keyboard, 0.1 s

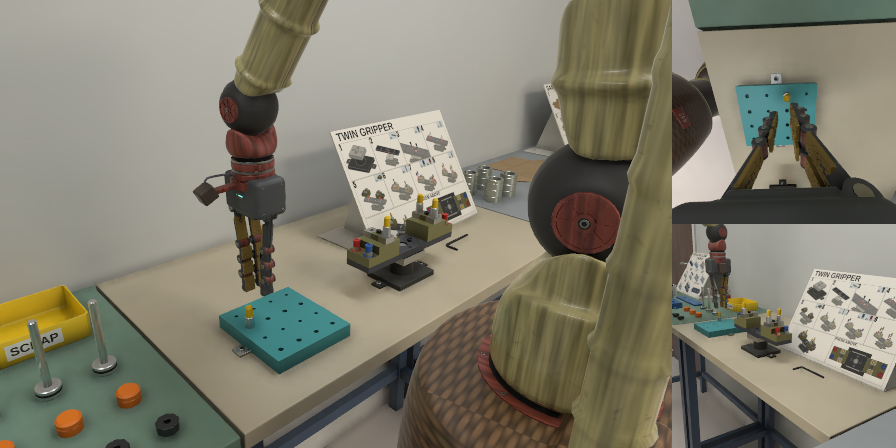R -119 397 729, 1 100 1, -68 0 73, 19. Camera 504, 0 38 93, 100 -1 0

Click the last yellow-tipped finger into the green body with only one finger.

> a6 f10 s5
